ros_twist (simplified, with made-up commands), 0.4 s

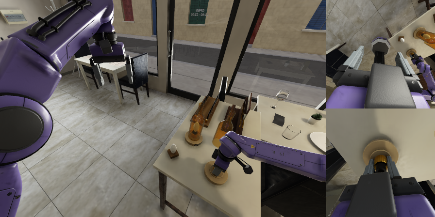R 375 -323 51, 0 0 -100, 68 -73 0, 37. L 578 90 456, 0 0 -100, 0 -100 0, 94. Base. Camera 135 -14 657, 77 -12 -62, -16 -99 0

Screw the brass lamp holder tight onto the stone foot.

right_twist: {linear: {x: 0.000, y: 0.000, z: 0.000}, angular: {x: 0.00, y: 0.00, z: 0.24}}
right_gripper: {position: 0.000}
left_twist: {linear: {x: 0.000, y: 0.000, z: 0.000}, angular: {x: 0.00, y: 0.00, z: 0.00}}
left_gripper: {position: 0.094}
cmd_vel: {linear: {x: 0.000, y: 0.000}, angular: {z: 0.000}}
